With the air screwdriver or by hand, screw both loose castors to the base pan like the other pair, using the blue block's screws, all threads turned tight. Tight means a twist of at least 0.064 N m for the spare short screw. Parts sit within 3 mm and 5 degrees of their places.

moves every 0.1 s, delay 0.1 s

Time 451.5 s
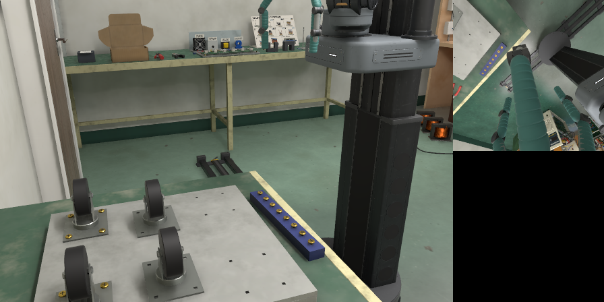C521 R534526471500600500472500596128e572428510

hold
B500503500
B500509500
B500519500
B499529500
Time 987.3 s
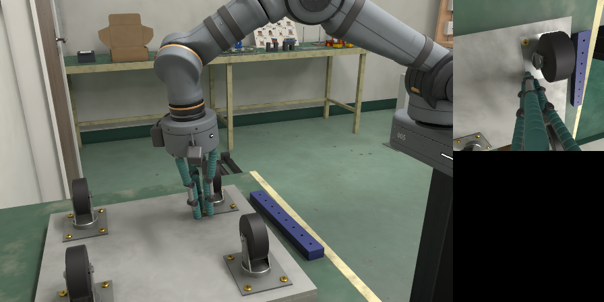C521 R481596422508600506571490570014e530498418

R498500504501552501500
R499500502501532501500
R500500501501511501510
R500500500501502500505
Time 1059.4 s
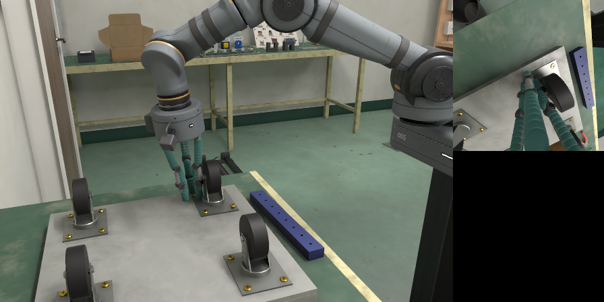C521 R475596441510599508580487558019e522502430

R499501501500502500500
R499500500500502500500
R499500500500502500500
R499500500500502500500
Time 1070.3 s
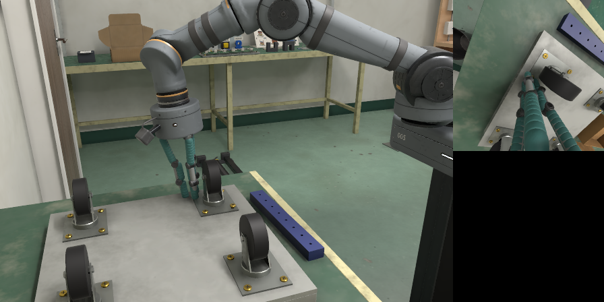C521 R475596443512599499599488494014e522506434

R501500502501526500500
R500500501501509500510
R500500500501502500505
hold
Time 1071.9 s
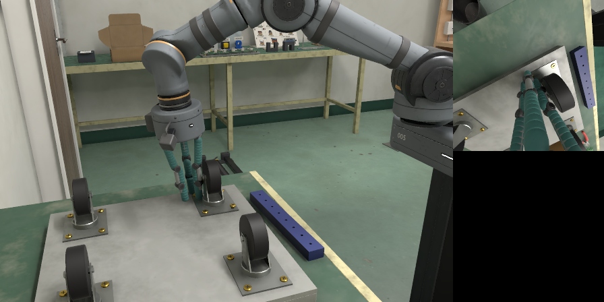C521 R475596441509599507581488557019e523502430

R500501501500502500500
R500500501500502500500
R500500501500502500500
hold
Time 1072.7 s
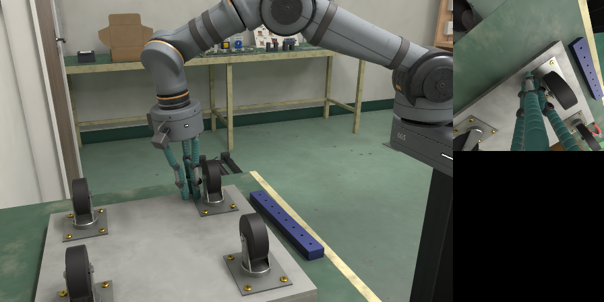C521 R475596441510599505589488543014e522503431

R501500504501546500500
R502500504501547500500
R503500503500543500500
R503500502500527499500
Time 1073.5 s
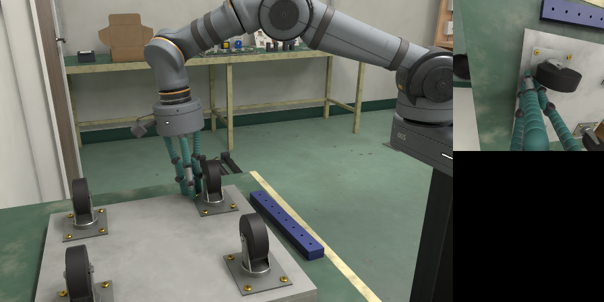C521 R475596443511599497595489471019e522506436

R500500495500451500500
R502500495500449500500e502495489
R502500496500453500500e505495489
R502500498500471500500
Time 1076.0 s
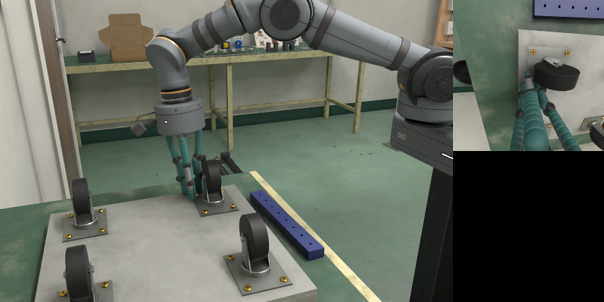C521 R475596443510599494589489455019e523506436

R499500498500469499500
R499501497500464500500
R500500496500466500500
R501501497500479500500e501502494
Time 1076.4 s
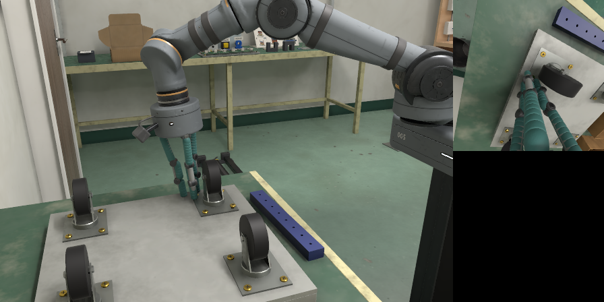C521 R474596443512599499599488496019e521505435

R500501499500493500481
R501501501500500500500
R500501501500502500500
R499500500500502500500
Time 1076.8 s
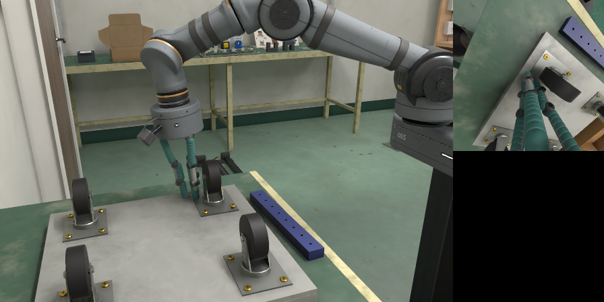C521 R475596442512599501599488508016e522505433

R499500500500502500500
hold
R499500500500504501500
R499500501500516501500
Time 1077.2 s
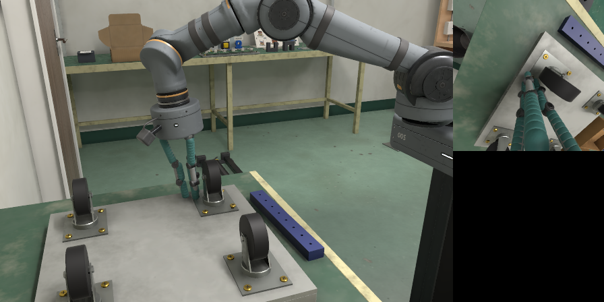C521 R475596442512599501599488506014e522506433

R499500502500528500500
R500500503500534500500
R500500503500533500500
R500500502501520500500
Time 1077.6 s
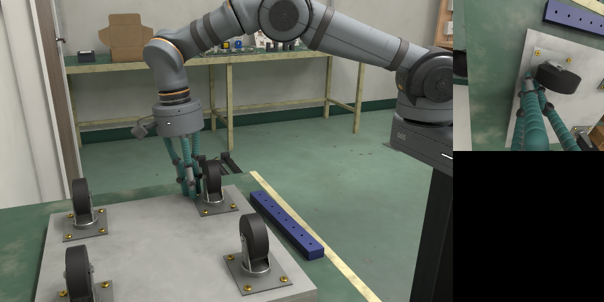C521 R475596443511599496593488466014e522506435

R500500501501507500510
R499500500500501500505
R500500500
hold
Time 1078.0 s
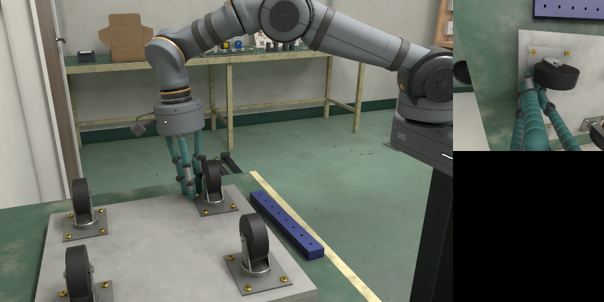C521 R475596444510599495589488455020e523507436

hold
hold
R499501499500482500500
R499501497500464501500
R499500495500457501500
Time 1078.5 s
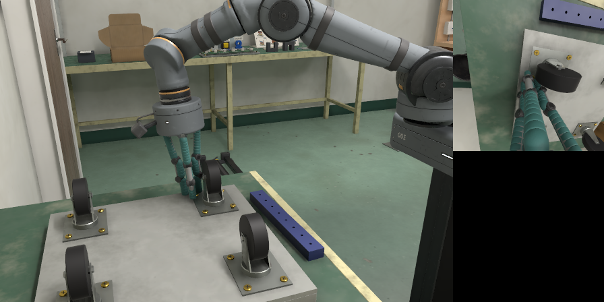C521 R475596444511599497595489472020e522506436

R501500495500459500500
R501500498500475500500
R500501500500493500480
hold
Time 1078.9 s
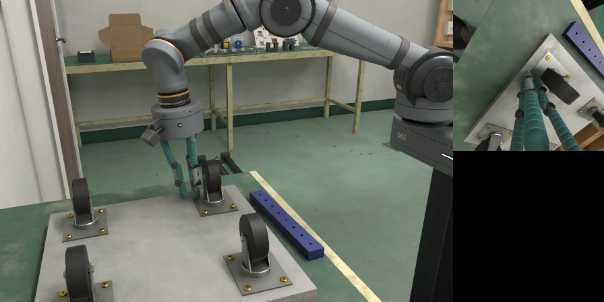C521 R475596442510599502598489518020e522504433

R500501500500502500500
hold
R500500500500502500500
hold
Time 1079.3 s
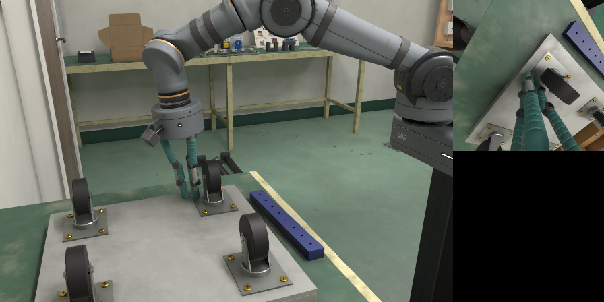C521 R475596442510599502598489516015e522504433

R500500500500502500500
R499500501500506500500
R499500501500509500500
R500500501500510500500
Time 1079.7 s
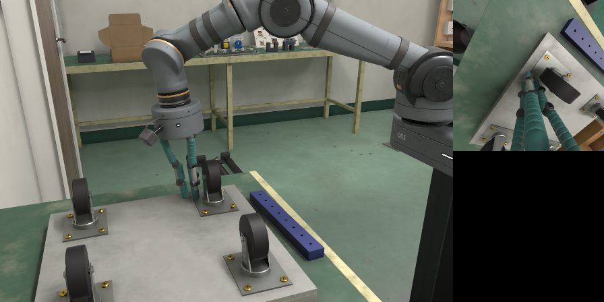C521 R475596442511599501599489510014e522504433

R500500501500509500500
R500500501500507500500
R500500501500505500500
R500500501500505500500
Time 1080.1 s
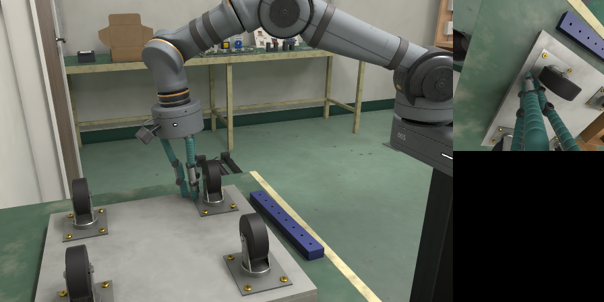C521 R475596443511599500599489499014e522505434

R500500500500505500500
R500500500500504500500
R500500500501503500500
hold
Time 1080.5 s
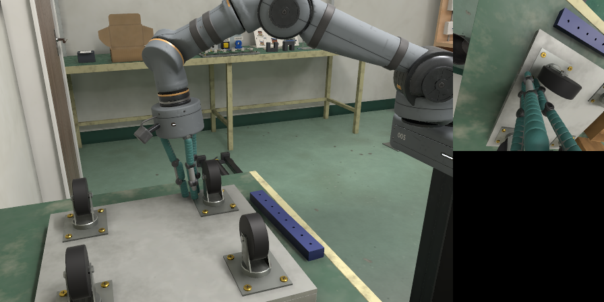C521 R475596443511599499599489493014e522505434

R500500500500501500500
hold
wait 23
R500500500500501500510
R500500500500501500505
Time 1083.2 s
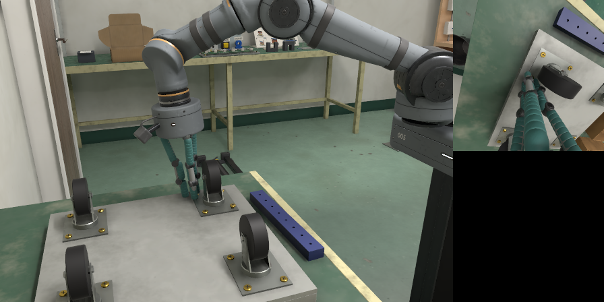C521 R475596443511599499599489492014e522505434

hold
hold
R500500500
R499497500
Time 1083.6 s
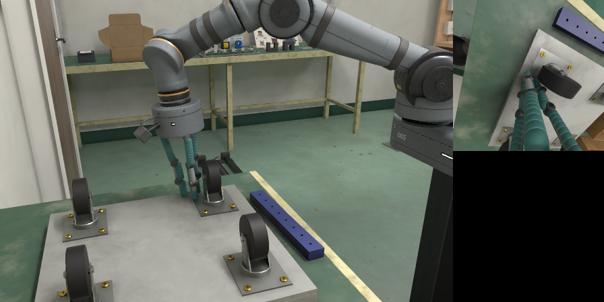C521 R475596443511599499599489491019e522505434

R498491500500498500500
R497483498500494501500
R496479494499487501500
R495482488498475502500
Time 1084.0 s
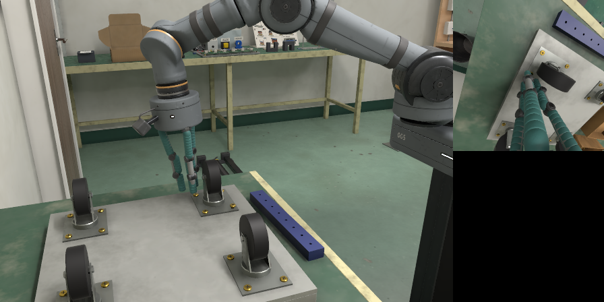C521 R474592442510599499599490496019e523503434

R493489483498464502500
R493495478498457502500e502497486
R493498478499454503500e502499484
R494500478499452503500
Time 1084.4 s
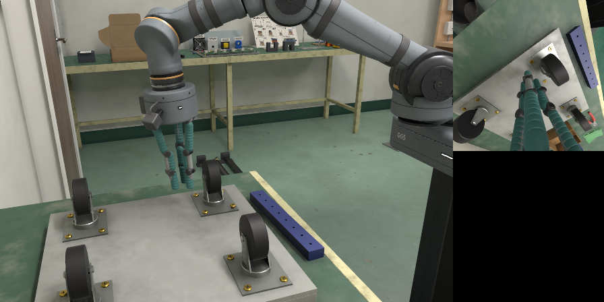C521 R471587434506600502585494552019e523499430

R498500479499452502500
R505500484500452502500
R513500488500452502500
R519499491501452501500
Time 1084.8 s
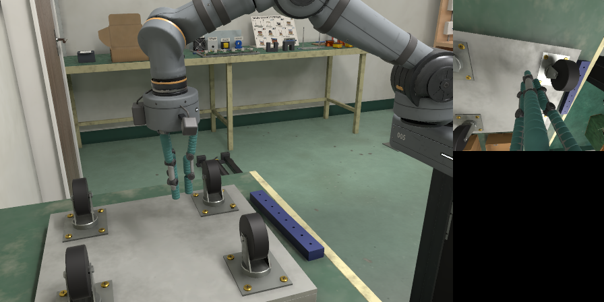C521 R470587427502600504537496593019e526496424

R522500492502452501500
R523502493503453500500
R522505494503458500500
R516510496503467500500
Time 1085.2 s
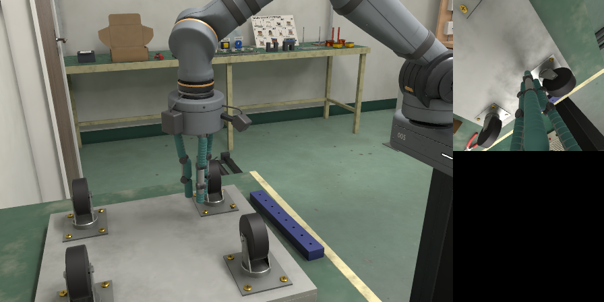C521 R481587422495600506458492591019e535487420

R510513498502477499500
R505510499501488499500
R501505500
R500502500500500500500
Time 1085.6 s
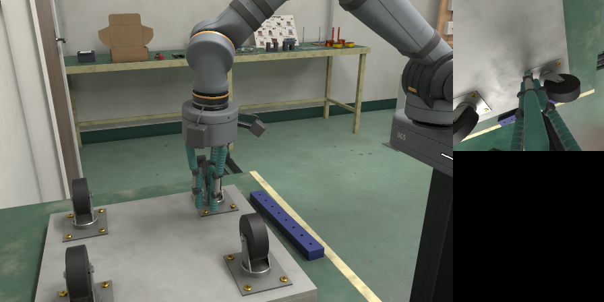C521 R485592422493600507434490574019e538485418

hold
hold
hold
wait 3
R498503500498522499500
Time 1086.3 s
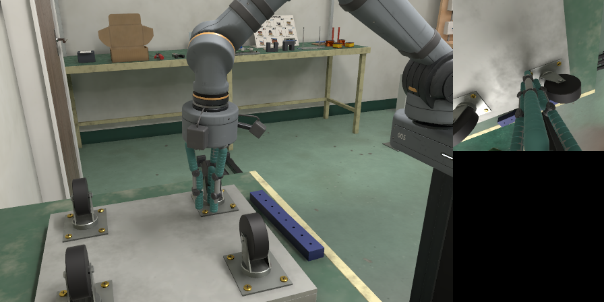C521 R485592422493600507434490574019e538485418

R496506499497544498500
R496508499498551498500
R496507499499551500500e492516498
R497505500500552501500e495515498
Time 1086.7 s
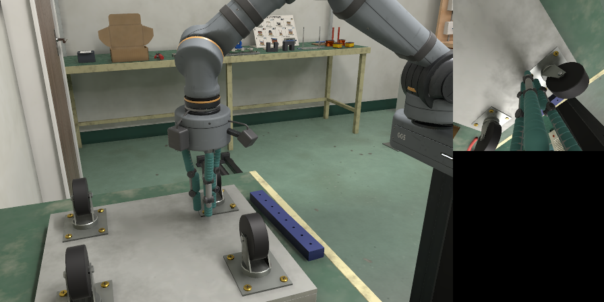C521 R483594421499600506479494598020e534490419

R497503501501552500500
R496503502500552500500
R496503503500548501500
R498501502500530501500
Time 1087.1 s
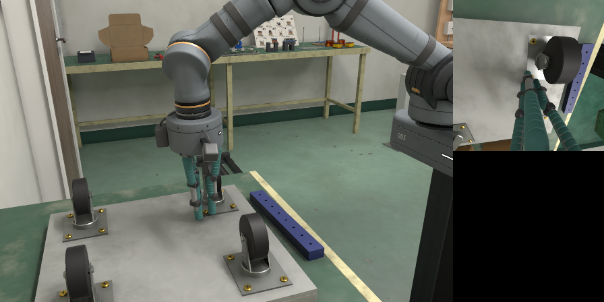C521 R482596422504600505555494583020e531495419

R500500500500511500481
hold
R500500500500501500500
hold
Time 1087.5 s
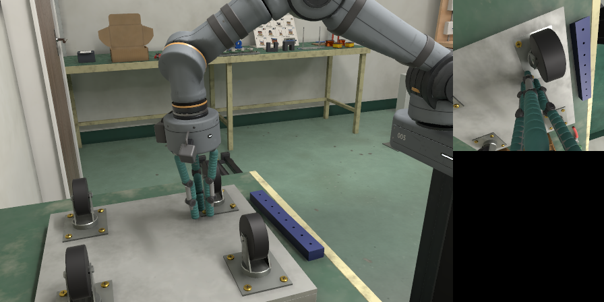C521 R481596422505600504576494565016e531497419

R500500500500501500500
R500500500500501500500
R500500500500502500500
R500500500500503500500
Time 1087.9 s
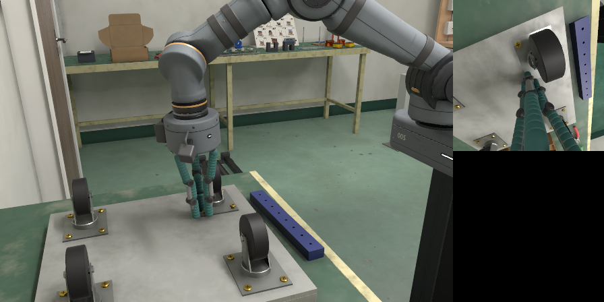C521 R481596422505600504577494564014e531497419

R499500500500505500500
R499500500500505500500
R500500500500504500500
R500500500500503500500
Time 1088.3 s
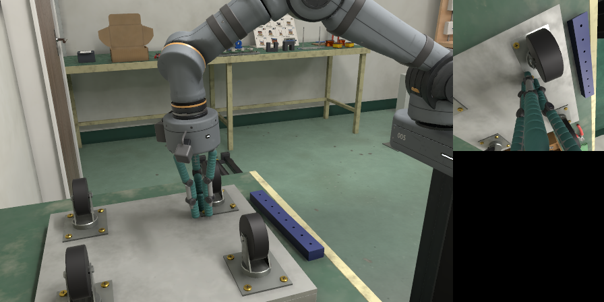C521 R481596422505600504580494559014e530497420

R500500500500503500500
hold
hold
R500500500500502500500
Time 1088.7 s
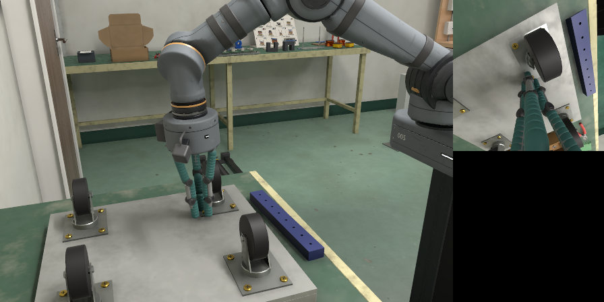C521 R481596422505600503582494557014e530497420

hold
hold
hold
hold
hold
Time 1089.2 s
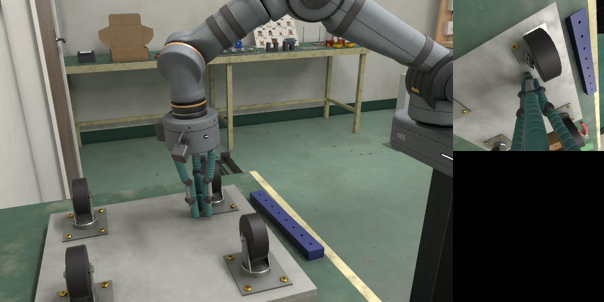C521 R481596422505600503583494555014e530497420

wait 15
R500500500500497500510
R500500499500493500505
R501500499500491500500
R501500500500491500500
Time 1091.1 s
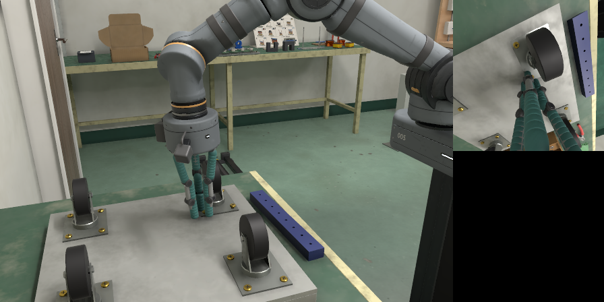C521 R481596422505600504579494561019e530497420

hold
R500500500500499500481
R500500500500501500500
R500500500500502500500
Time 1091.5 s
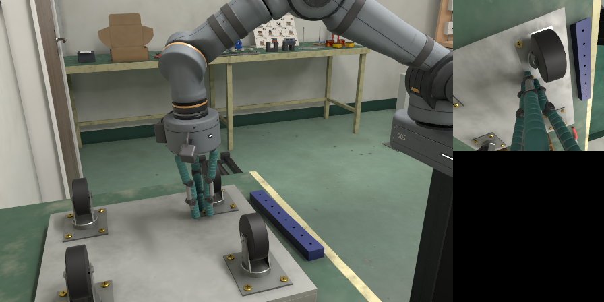C521 R481596422505600504575494566016e531496419

hold
R500500500500501500500
R500500500500502500500
hold
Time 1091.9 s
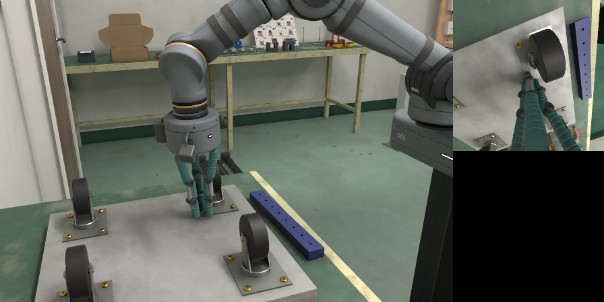C521 R481596422505600504576494564014e531497419

R500500500500504500500
R499500500500505500500
R500500500500505500500
R500500500500505500500
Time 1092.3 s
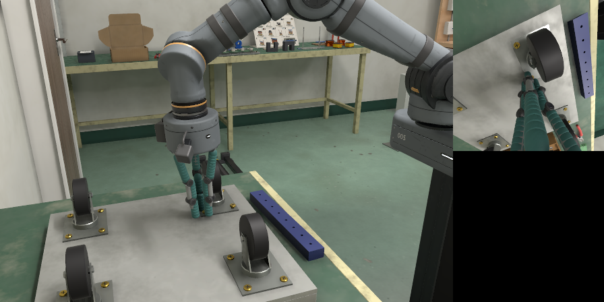C521 R481596422505600504580494560014e530497420

hold
R500500500500502500500
hold
R500500500500502500500
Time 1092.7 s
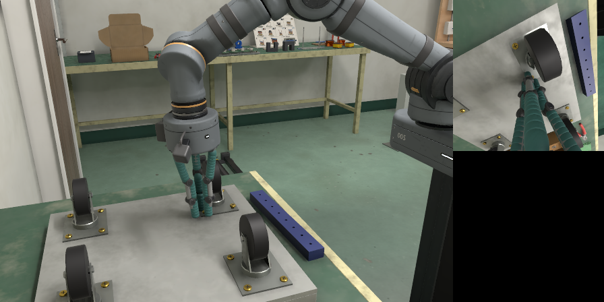C521 R481596422505600504582494557014e530497420

hold
hold
R500500500500501500500
hold
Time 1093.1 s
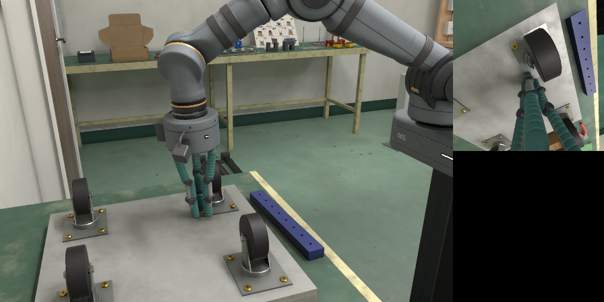C521 R481596422505600503582494556014e530497420

hold
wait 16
R500500500500497500510
R500500499500494500505
R500500500500491500500
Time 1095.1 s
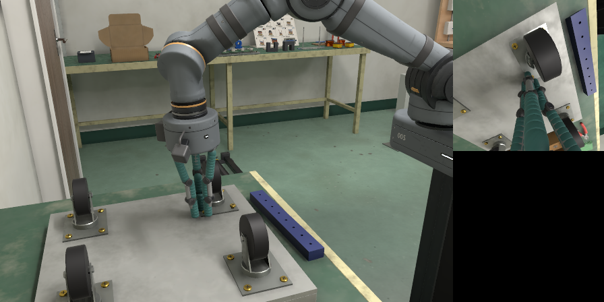C521 R481596422505600503582494557015e530497420

R500500500500491500500
hold
R501500500500499500481
R501500500500501500500
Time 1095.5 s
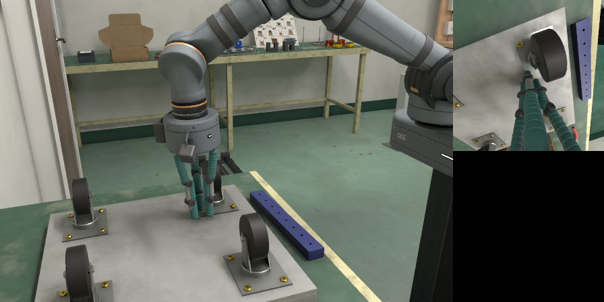C521 R481596422505600504575494566019e530496419

R500500500
R500500500500501500500
R500500500500502500500
hold
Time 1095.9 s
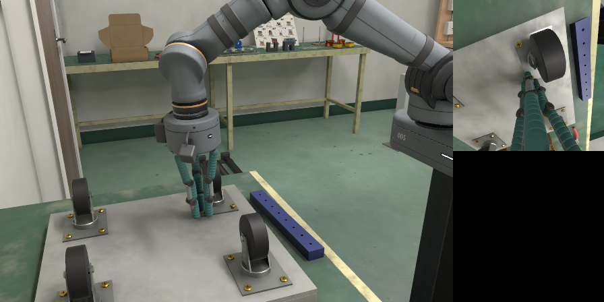C521 R481596422505600504576494565015e531496419

R500500500500502500500
R500500500500504500500
R499500500500505500500
R500500500500505500500
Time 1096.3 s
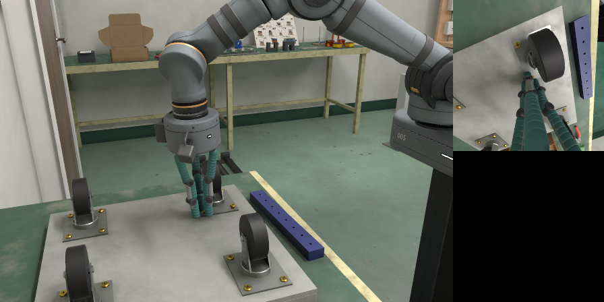C521 R481596422505600504578494563014e531496419

R500500500500504500500
R500500500500503500500
R500500500500503500500
hold
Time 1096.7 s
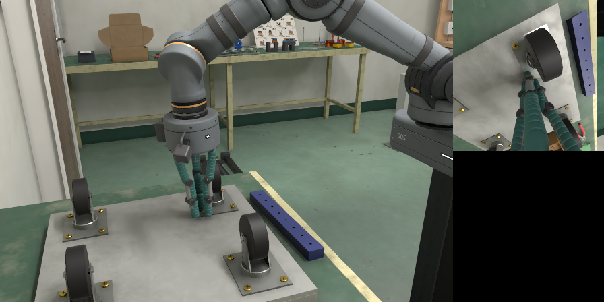C521 R481596422505600504581494558014e530497420

R500500500500501500500
hold
R500500500500501500500
hold
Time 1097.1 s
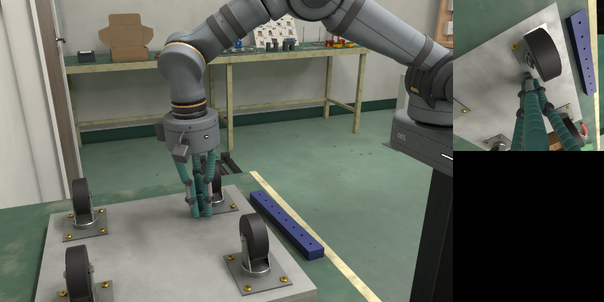C521 R481596422505600504583494556014e530497420

hold
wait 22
R500500500500501500500
R500500500500503500500
R500500500500503500500
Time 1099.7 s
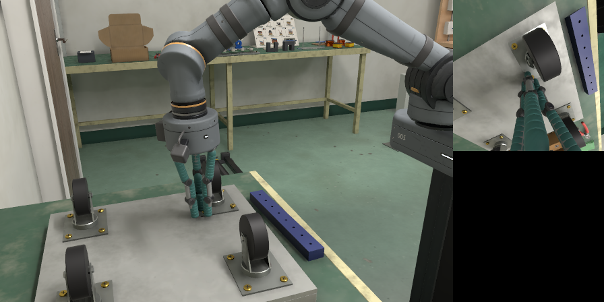C521 R481596422505600503584494554014e530497420

R500500501500503500500
R500500501500503500500
R500500501500503500500
R501500501500502500500
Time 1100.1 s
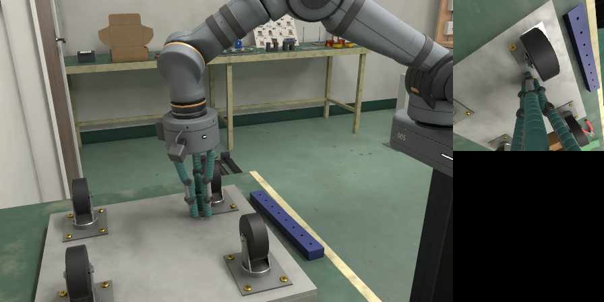C521 R481596422505600503586494550014e530497420

R501500500500502500500
R501500501500502500500
R501500501500502499500
R501500501501502499500
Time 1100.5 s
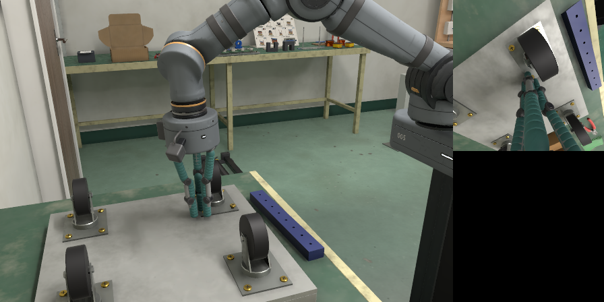C521 R481596422505600502588494547014e530497420

R501500501501502500500
R501500501500503500500
hold
R501500501500502499500
